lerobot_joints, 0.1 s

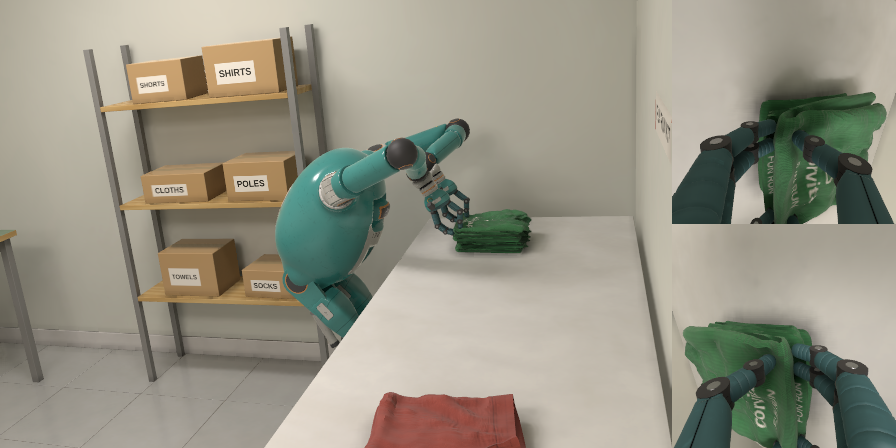R joints 141 61 -101 140 -110 75 113, 442 -95 84, 51 0 -86, -86 0 -51, 17, tips 0 -17 145, 12 16 146, -12 17 147. L joints 128 52 -84 134 -110 88 112, 440 47 83, 50 -1 -87, 87 -1 50, 17, tips 0 18 145, 12 -16 146, -12 -16 146. Torso joints 359. Base. Camera 918 -2433 809, -35 90 -27, 94 33 -11
{"right_j1.pos": 140.8, "right_j2.pos": 60.9, "right_j3.pos": -101.4, "right_j4.pos": 139.6, "right_j5.pos": -109.5, "right_j6.pos": 75.4, "right_j7.pos": 112.6, "right_grip.pos": 13, "right_thumb_x.pos": 0.0, "right_thumb_y.pos": -17.5, "right_thumb_z.pos": 145.2, "right_index_x.pos": 11.5, "right_index_y.pos": 16.4, "right_index_z.pos": 146.4, "right_middle_x.pos": -11.5, "right_middle_y.pos": 16.9, "right_middle_z.pos": 146.8, "left_j1.pos": 127.6, "left_j2.pos": 52.0, "left_j3.pos": -84.4, "left_j4.pos": 134.3, "left_j5.pos": -109.5, "left_j6.pos": 88.4, "left_j7.pos": 111.9, "left_grip.pos": 13, "left_thumb_x.pos": 0.0, "left_thumb_y.pos": 17.5, "left_thumb_z.pos": 145.2, "left_index_x.pos": 11.5, "left_index_y.pos": -16.2, "left_index_z.pos": 146.5, "left_middle_x.pos": -11.5, "left_middle_y.pos": -16.2, "left_middle_z.pos": 146.5, "t1.pos": 358.9, "forward.pos": 0.0, "left.pos": 0.0, "turn_left.pos": 0.0}

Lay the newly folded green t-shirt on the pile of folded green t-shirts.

{"right_j1.pos": 141.1, "right_j2.pos": 61.1, "right_j3.pos": -101.0, "right_j4.pos": 139.4, "right_j5.pos": -108.2, "right_j6.pos": 75.2, "right_j7.pos": 111.9, "right_grip.pos": 19, "right_thumb_x.pos": 0.0, "right_thumb_y.pos": -21.5, "right_thumb_z.pos": 145.2, "right_index_x.pos": 11.5, "right_index_y.pos": 19.1, "right_index_z.pos": 146.9, "right_middle_x.pos": -11.5, "right_middle_y.pos": 19.4, "right_middle_z.pos": 147.2, "left_j1.pos": 127.8, "left_j2.pos": 52.2, "left_j3.pos": -83.9, "left_j4.pos": 134.1, "left_j5.pos": -108.4, "left_j6.pos": 88.3, "left_j7.pos": 111.4, "left_grip.pos": 22, "left_thumb_x.pos": 0.0, "left_thumb_y.pos": 22.8, "left_thumb_z.pos": 145.6, "left_index_x.pos": 11.5, "left_index_y.pos": -21.0, "left_index_z.pos": 146.3, "left_middle_x.pos": -11.5, "left_middle_y.pos": -23.2, "left_middle_z.pos": 146.5, "t1.pos": 358.9, "forward.pos": -0.1, "left.pos": 0.1, "turn_left.pos": 0.0}
